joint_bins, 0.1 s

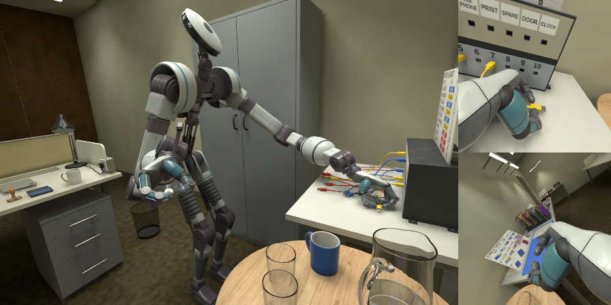R joints 8 19 31 133 -13 -63 111, 536 -618 1040, 93 -16 -34, -17 -99 1, 6, tips 24 39 133, 26 77 136, 9 54 93. L joints 62 29 -55 77 31 -32 79, 887 62 783, 22 -66 -71, -95 -31 0, 6, tips 25 -39 133, 27 -77 135, 8 -55 93. Torso joints 493. Base. Camera 909 -915 1251, -58 77 -24, 81 59 -7

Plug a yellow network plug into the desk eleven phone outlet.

128 128 128 128 128 128 128 14 128 128 128 128 128 128 128 128 128 128 128 128 128 128 128 128 12 128 127 128 128 129 128 128 128 128 128 128 128 128
